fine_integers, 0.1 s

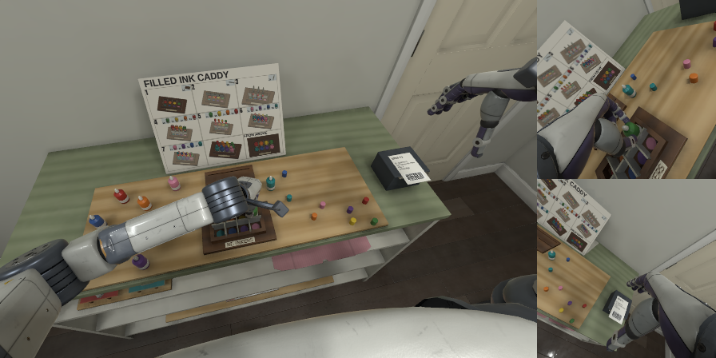R 386 -432 1146, 0 0 -100, 100 0 0, 96, tips 15 -12 123, 21 106 124, 4 106 125, -13 107 122, -28 104 102. L 460 -47 875, 0 1 -100, -91 42 0, 13, tips 15 -27 124, 15 -64 125, 6 -45 63, -10 -42 56, -21 -41 51. Base. Camera 122 -16 1448, 59 -13 -80, -22 -98 0
38589,-43217,114574,-22211,-22216,-3,9600,1496,-1196,12309,2111,10564,12424,395,10618,12530,-1254,10668,12163,-2814,10436,10223,45977,-4700,87487,-16865,26474,117,1254,1514,-2708,12428,1506,-6434,12512,627,-4491,6270,-1031,-4208,5611,-2149,-4096,5099,0,0,0

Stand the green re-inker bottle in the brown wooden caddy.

38590,-43215,114571,-22210,-22215,-3,9600,1493,-1193,12310,2112,10562,12425,393,10616,12531,-1256,10666,12164,-2815,10434,10224,45954,-4703,86786,-16870,26466,95,0,1599,-4072,12066,1709,-5108,12128,624,-4499,6273,-1004,-4193,5634,-2103,-4095,5101,0,-4,0
